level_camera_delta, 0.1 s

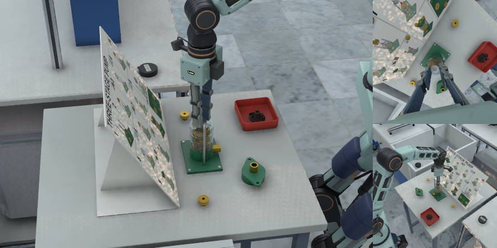R 33 926 1202, 1 100 -1, 52 0 85, 25. Base. Camera 1059, 0 62 78, 100 0 0

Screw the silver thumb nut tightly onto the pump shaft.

R500501500501555500489 B500500500
